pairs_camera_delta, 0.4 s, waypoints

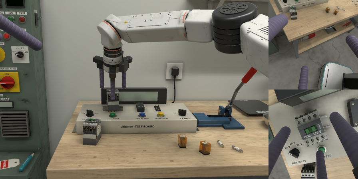R -82 0 1010, -4 81 58, 83 -29 47, 82. L -214 -53 430, 44 35 83, 90 -25 -37, 116. Camera 389, 2 -97 -24

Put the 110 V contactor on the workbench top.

R: position x=+0 y=+36 z=+7 rotation rx=+0.1 ry=-5.2 rz=-1.2 | L: position x=+0 y=+0 z=+0 rotation rx=+0.1 ry=+0.0 rz=+0.0
